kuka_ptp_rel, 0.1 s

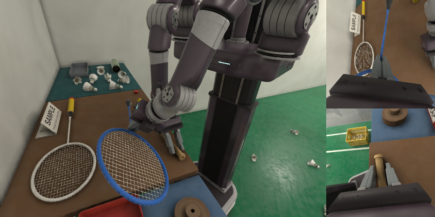R joints -20 48 80 57 128 42 -5, 317 30 20, 15 62 -77, 97 -24 -1, 31. L joints -11 30 74 52 88 41 -21, 460 -37 160, 16 -70 -70, -67 44 -60, 6. Torso joints 876. Base. Camera 691 355 490, -58 -64 -50, -74 67 2

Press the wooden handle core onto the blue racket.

R: PTP_REL {A1 0.00, A2 0.24, A3 -0.05, A4 -0.18, A5 0.01, A6 0.00, A7 0.00}
L: PTP_REL {A1 0.01, A2 0.07, A3 -0.06, A4 -0.03, A5 -0.05, A6 0.01, A7 0.05}
L: GRIP(0.4)
